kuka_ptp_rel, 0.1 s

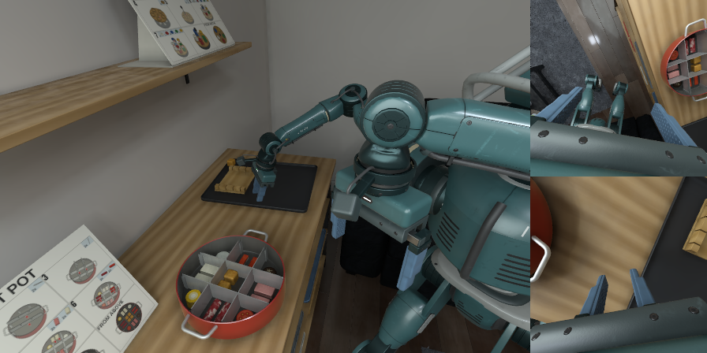R joints 40 121 -63 104 -79 54 2, 270 -631 123, 20 -18 -96, -23 -96 14, 36. L joints 143 -4 -114 60 -32 98 -123, 413 -52 402, 0 0 -100, 0 -100 0, 110. Torso joints 317. Base. Camera 690 134 725, -44 -73 -52, -84 54 -6

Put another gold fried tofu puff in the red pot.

R: PTP_REL {A1 1.47, A2 1.63, A3 -3.57, A4 -1.70, A5 1.95, A6 -2.02, A7 -0.84}
L: PTP_REL {A1 0.04, A2 0.04, A3 0.01, A4 0.08, A5 0.01, A6 -0.02, A7 0.02}
